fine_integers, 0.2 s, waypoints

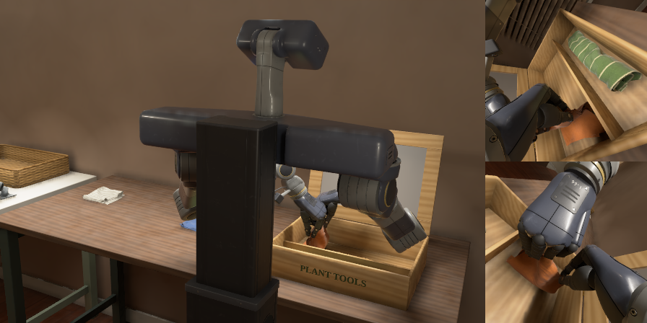R 591 34 920, 15 13 -98, -1 99 13, 0, tips 15 40 126, 17 53 126, 6 45 63, -10 43 56, -22 42 51. L 505 47 912, 29 13 -95, -4 99 12, 0, tips 15 -42 126, 16 -57 127, 6 -45 63, -10 -43 56, -22 -42 51. Base. Camera -944 -433 1538, 86 44 -25, 46 -89 2
59053,3364,92007,-68,29799,2012,0,1515,3958,12604,1659,5312,12611,640,4480,6302,-968,4325,5571,-2185,4156,5097,50532,4687,91237,-282,28422,1803,0,1523,-4166,12593,1629,-5673,12685,625,-4471,6335,-1008,-4344,5559,-2182,-4225,5112,0,0,0

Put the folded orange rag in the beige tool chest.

59034,2189,90835,-173,29815,2312,0,1680,6355,11691,2016,3194,11722,641,4457,6310,-977,4349,5552,-2118,4073,5173,50538,3614,90281,-347,28397,2211,0,1697,-6603,11705,1986,-3393,11766,626,-4468,6315,-1020,-4372,5530,-2144,-4223,5120,3,3,0
